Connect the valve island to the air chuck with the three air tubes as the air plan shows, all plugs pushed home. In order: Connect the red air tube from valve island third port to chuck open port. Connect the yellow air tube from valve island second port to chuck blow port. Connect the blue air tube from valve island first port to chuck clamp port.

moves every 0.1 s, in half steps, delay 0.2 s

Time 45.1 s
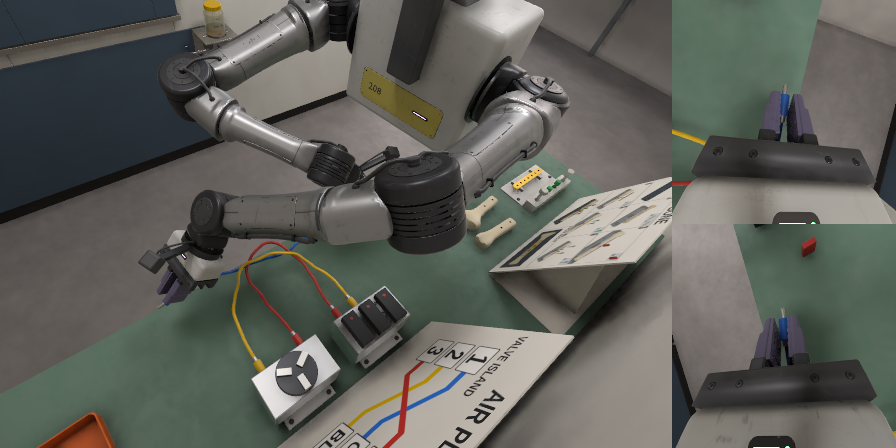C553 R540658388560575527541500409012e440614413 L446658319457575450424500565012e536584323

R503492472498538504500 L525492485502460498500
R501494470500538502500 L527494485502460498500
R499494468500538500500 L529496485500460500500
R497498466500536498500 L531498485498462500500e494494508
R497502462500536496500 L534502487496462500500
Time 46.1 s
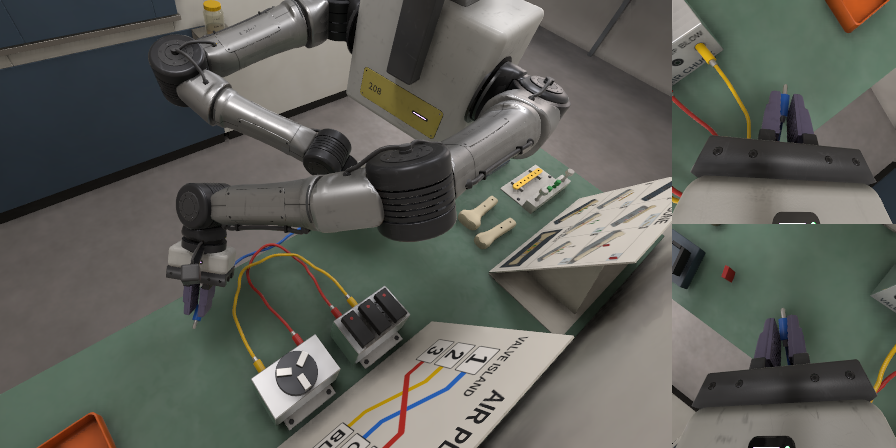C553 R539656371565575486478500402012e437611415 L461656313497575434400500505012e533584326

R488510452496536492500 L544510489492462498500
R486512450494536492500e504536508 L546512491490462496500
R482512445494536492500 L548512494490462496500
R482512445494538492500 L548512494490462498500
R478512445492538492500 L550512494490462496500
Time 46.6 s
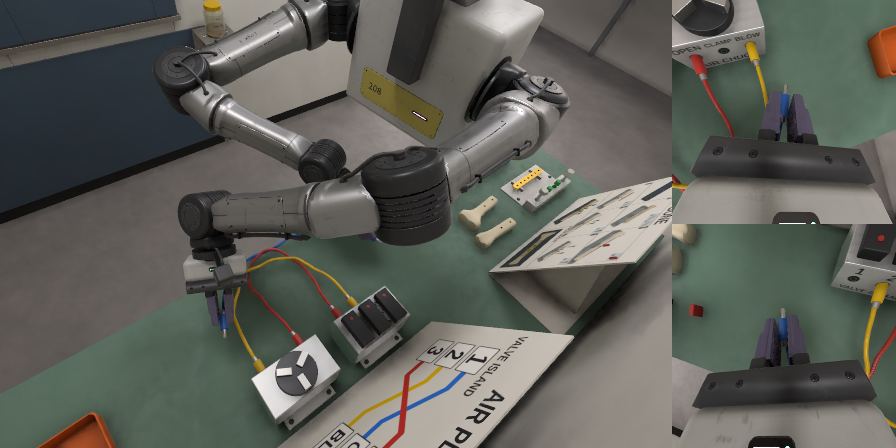C553 R536659358561569462448500415012e438619417 L472659310521569431404500471012e532587326

R480516445492536492500 L550516496490464494500
R482526445492530494500 L550526496492468494500
R488534450494524496500e524550501 L548534494492472496500
R495534462496516498500e520534497 L536534491496482498500
R501526478e516522497 L520526493
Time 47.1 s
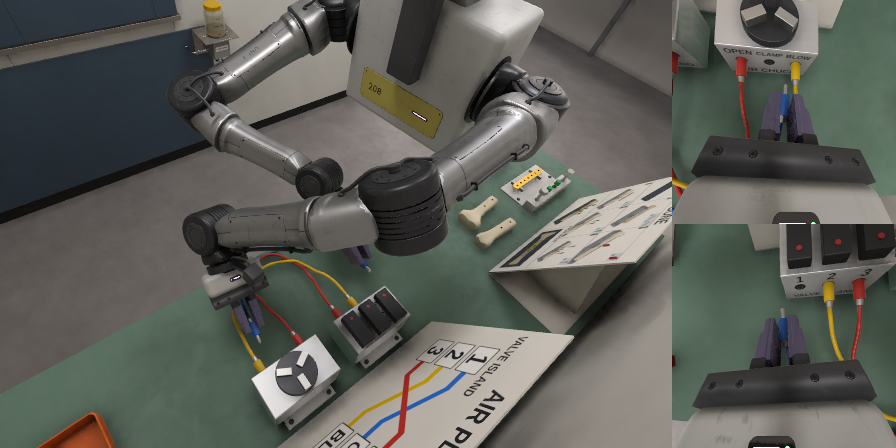C553 R531664344551563442425501434012e442634420 L485664309545562436418500443012e533593324

R500516490e508510498 L508516494
R500508496 L504510498
R500504498 L502504498
hold
hold
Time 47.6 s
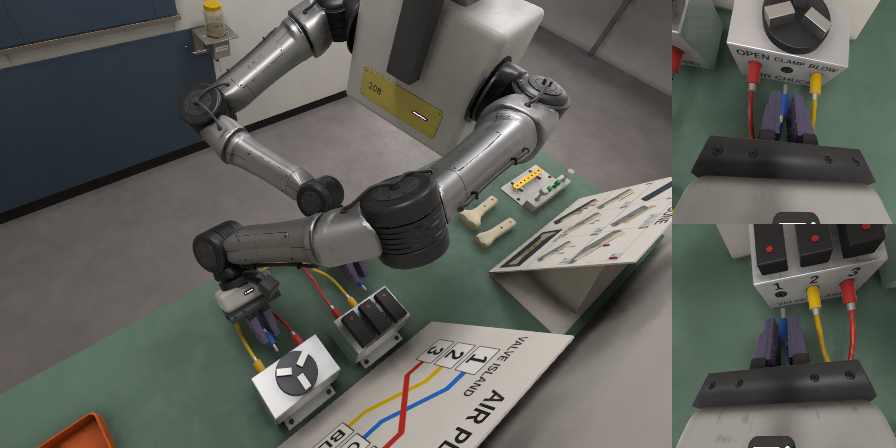C553 R531669340549562438421500438012e445637419 L490669308549561438421500438012e534596323

hold
R508500490 L506498490498498498500
R515500482500500502500 L513498482
R517500481 L517498479
R513500482 L515498482
R510500488 L510500488
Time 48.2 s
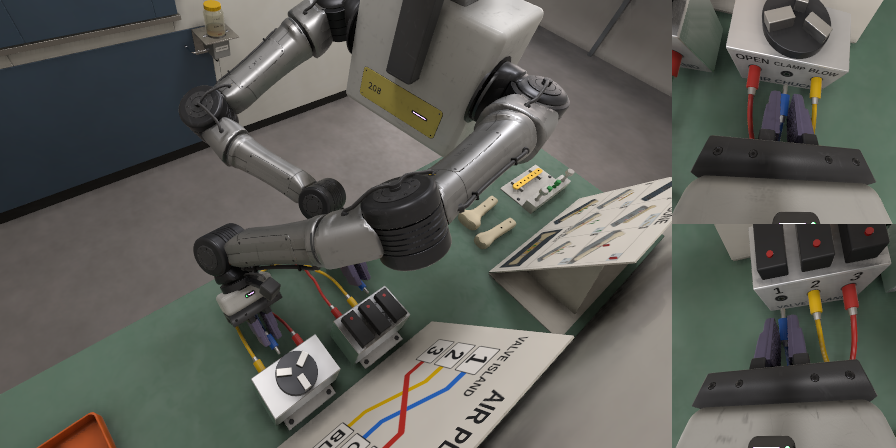C553 R533669337548562438421500438012e447637416 L492668305550560438422500438012e536595322

R506500490 L506500490
L504500492
R504500494
R504498496
hold
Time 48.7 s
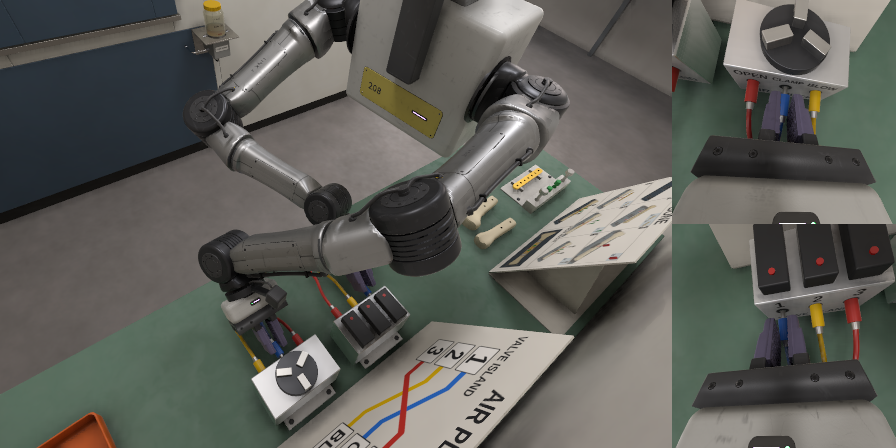C553 R535669335548562438421500438012e449637415 L493668303550560438422500438012e537595320

R504498496 L504500494
R508498490 L508498488
R515496484 L513496482
R517496481 L517496479
R517496479 L517496479
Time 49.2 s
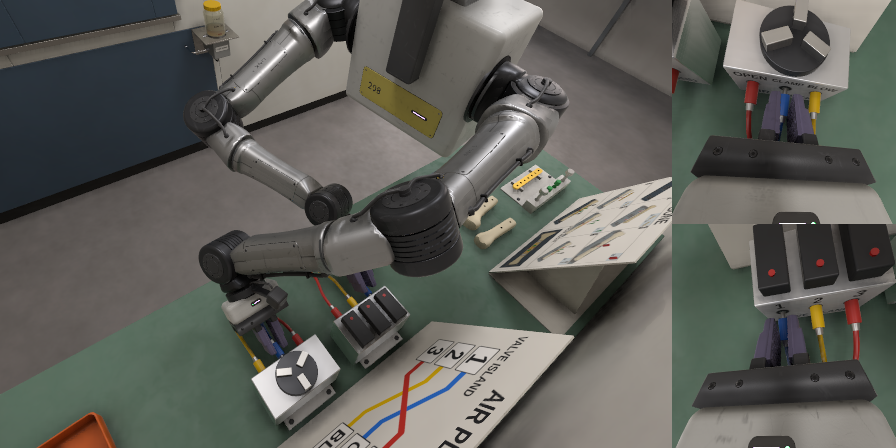C553 R535669334548563439421500438012e450637413 L494668302549561438421500438012e538594319

R519494477498498498500 L519498477
R523494475 L521496473
R523496475 L523496471
R519496479 L521496475
R519496479
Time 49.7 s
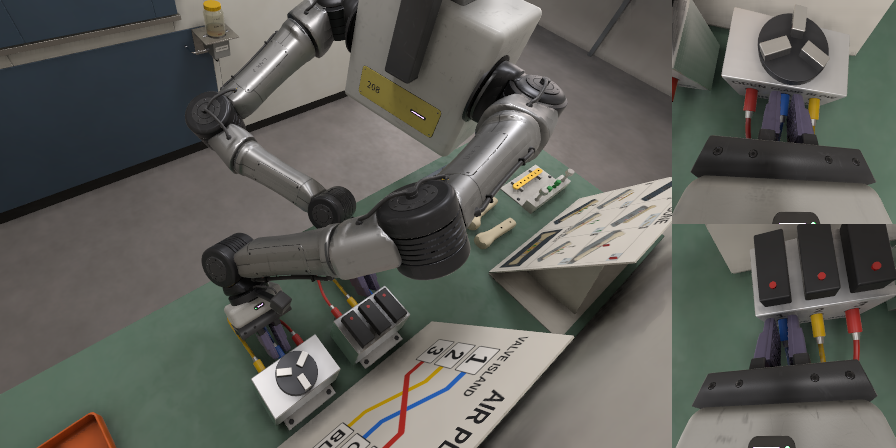C553 R536669333548564440422500438012e452636411 L495668301548562438421500439012e540593318

R519496481e504498494 L519496477
R512498488 L513498484e492500506
R506500494 L504500492e486502512
R504500496 L504500494
hold
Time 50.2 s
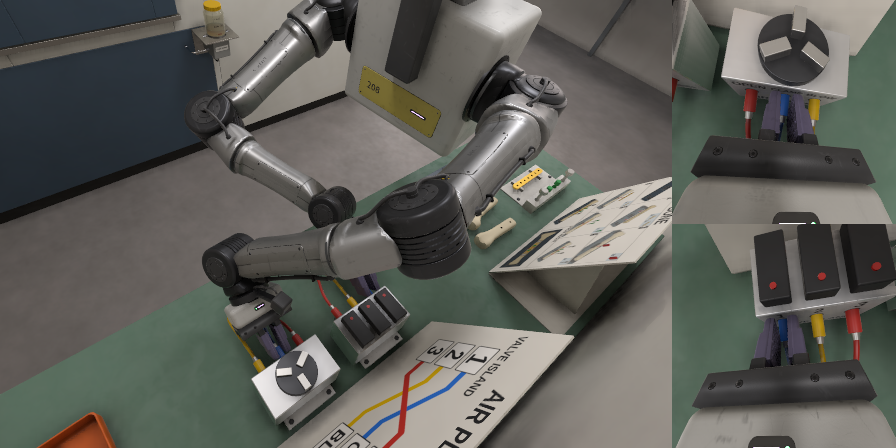C553 R536669333548563439422500438012e451636411 L495668301549561438421500438012e539593319

R506500496 L506500492498498498500
hold
hold
L502500496500500500500
hold
hold
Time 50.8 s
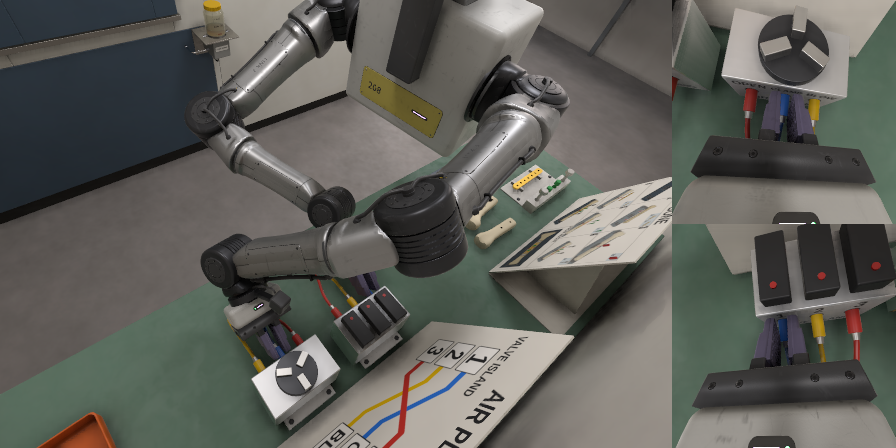C553 R536669333548563439422500438012e450636412 L495668301550561438422500438012e539594319

hold
L502500498
hold
hold
hold
R504500496498500500514 L502500498500500500514
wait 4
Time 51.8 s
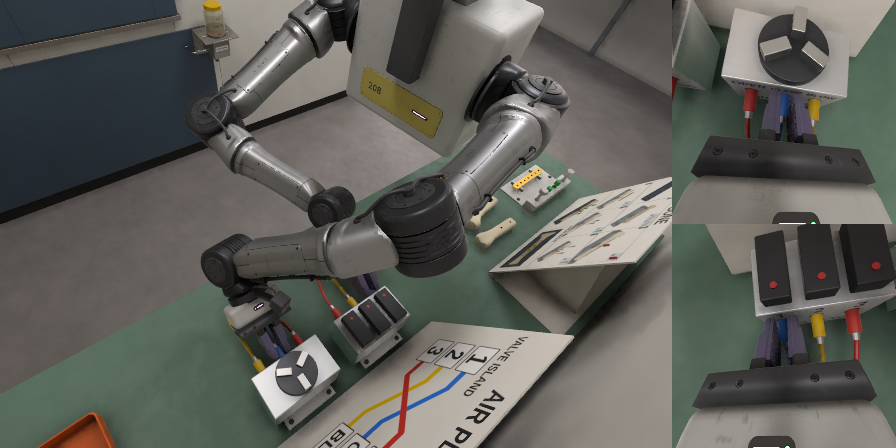C553 R536669333548563439421499438012e450636412 L495668301549561438422500438013e539594319

hold
L498498498
R496488498 L496484498
R494468502500500500512 L496466502498500500512
R493448516502500500500 L486448508500500500500
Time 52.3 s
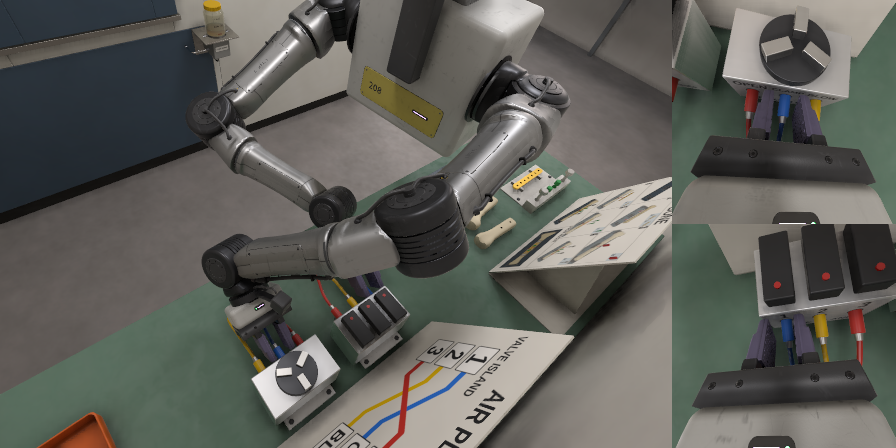C553 R537668333548562438422499438026e450636412 L495667301550561438422500438026e539593319

R491438532506500502529 L471438515504500502538
R492436550508500506500e474450501 L455436519508500506500
R498440562512500508540e476448499 L439440516512500510540
R502448566514500510500e480450497 L433448516514500512540
R504454566514500510530e484454495 L435452516516500511539
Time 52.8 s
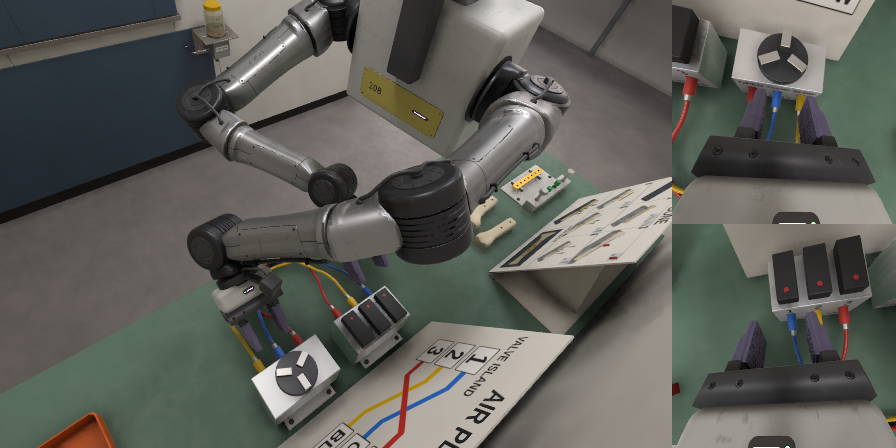C553 R535653343546567442422500438064e445626412 L486653304547566441422500438055e537585322

R502464554510500508500e488458496 L450464514512500508500
R501474538508500506500e492472498 L466476509508500506500
R501486520e494486500 L482486503504500504500
hold
hold
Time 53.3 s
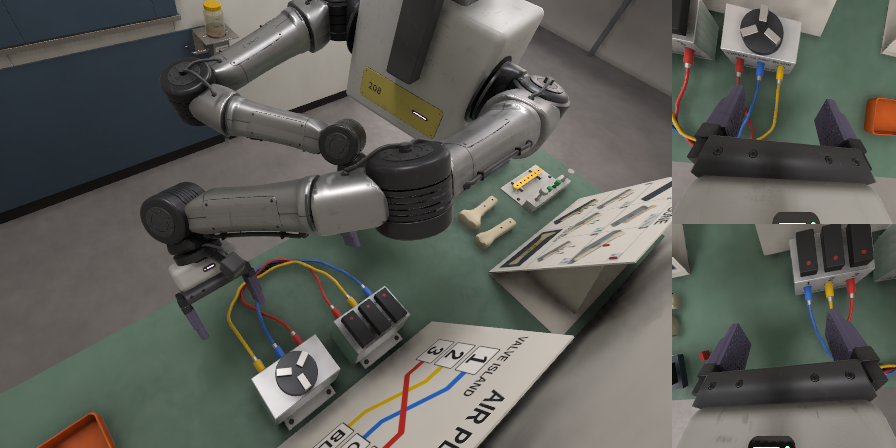C553 R535644354541574447421499438094e442618412 L475644307542574447422500438094e532583326

L500500500
hold
hold
hold
hold
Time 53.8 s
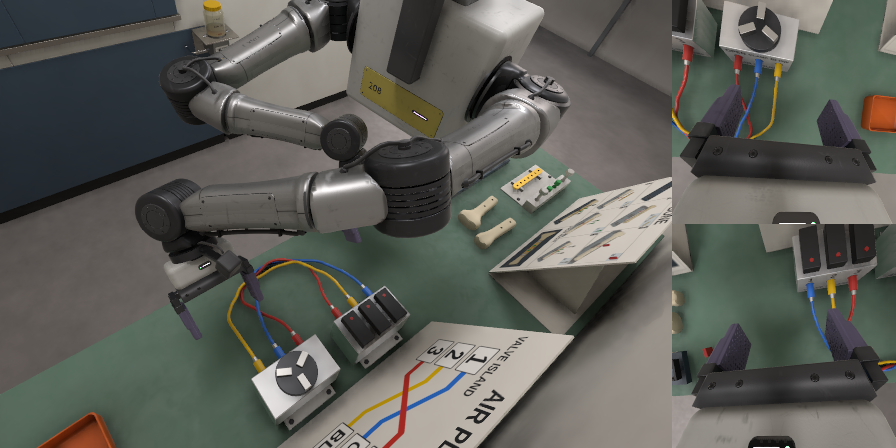C553 R536644355541574447422500438094e442617412 L474644307542574447422500438094e532583326

hold
hold
hold
hold
hold
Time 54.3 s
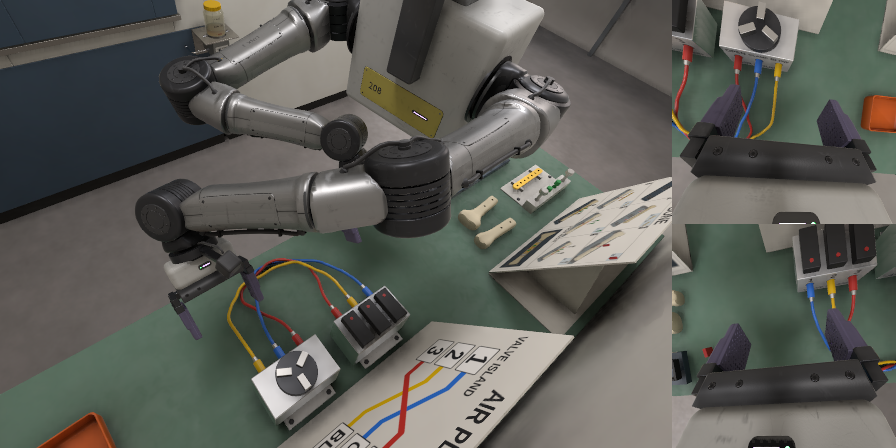C553 R536644355541574447422500438094e442617412 L474644307542574447422500438094e532583326

done
